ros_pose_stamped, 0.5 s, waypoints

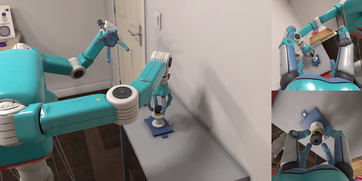R 566 -100 104, -2 2 -100, 2 -100 -2, 46, tips 0 -30 123, 30 0 123, 0 29 123, -30 0 123. L 441 149 309, -17 -98 -7, -95 14 30, 126, tips 0 73 123, 73 0 123, 0 -73 123, -73 0 123. Base. Camera 211 -918 711, 26 82 -51, 95 -32 -4
right_pose: {position: {x: 0.5662, y: -0.0997, z: 0.1039}, orientation: {x: -1.000, y: -0.008, z: 0.011, w: 0.011}}
right_gripper: {position: 0.0459}
right_thumb: {thumb_x: 0.0000, thumb_y: -0.0299, thumb_z: 0.1232}
right_index: {index_x: 0.0297, index_y: 0.0000, index_z: 0.1230}
right_middle: {middle_x: 0.0000, middle_y: 0.0295, middle_z: 0.1230}
right_ring: {ring_x: -0.0297, ring_y: 0.0000, ring_z: 0.1229}
left_pose: {position: {x: 0.4410, y: 0.1490, z: 0.3087}, orientation: {x: 0.550, y: -0.481, z: 0.357, w: 0.581}}
left_gripper: {position: 0.1261}
left_thumb: {thumb_x: 0.0000, thumb_y: 0.0727, thumb_z: 0.1231}
left_index: {index_x: 0.0728, index_y: 0.0000, index_z: 0.1231}
left_middle: {middle_x: 0.0000, middle_y: -0.0728, middle_z: 0.1231}
left_ring: {ring_x: -0.0728, ring_y: 0.0000, ring_z: 0.1231}
base: {forward: 0.0000, left: 0.0000, turn_left: 0.000}

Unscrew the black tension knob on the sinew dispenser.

right_pose: {position: {x: 0.5657, y: -0.1001, z: 0.1035}, orientation: {x: -0.834, y: 0.551, z: 0.013, w: 0.006}}
right_gripper: {position: 0.0470}
right_thumb: {thumb_x: 0.0000, thumb_y: -0.0302, thumb_z: 0.1232}
right_index: {index_x: 0.0299, index_y: 0.0000, index_z: 0.1229}
right_middle: {middle_x: 0.0000, middle_y: 0.0292, middle_z: 0.1229}
right_ring: {ring_x: -0.0298, ring_y: 0.0000, ring_z: 0.1229}
left_pose: {position: {x: 0.4403, y: 0.1488, z: 0.3093}, orientation: {x: 0.550, y: -0.482, z: 0.357, w: 0.581}}
base: {forward: 0.0001, left: 0.0000, turn_left: 0.000}
